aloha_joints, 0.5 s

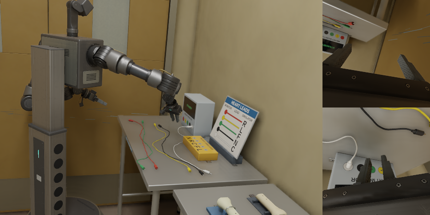R joints 46 70 -64 107 -48 -29 106, 521 -457 88, 50 3 -86, -6 100 0, 24. L joints -24 7 -27 136 1 -50 -1, 370 69 109, 76 -44 -48, 45 89 -9, 110. Torso joints 846. Base. Camera -1125 -1531 688, 78 57 -26, 60 -79 9
[-0.418, 0.119, -0.476, 2.371, 0.013, -0.874, -0.009, 1.00, 0.808, 1.223, -1.115, 1.866, -0.845, -0.513, 1.849, 0.22, 0.846, 0.000, 0.000, 0.000]

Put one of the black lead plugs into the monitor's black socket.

[-0.418, 0.119, -0.476, 2.371, 0.013, -0.875, -0.009, 1.00, 0.781, 1.240, -1.135, 1.860, -0.712, -0.309, 1.459, 0.22, 0.845, 0.000, 0.000, 0.000]
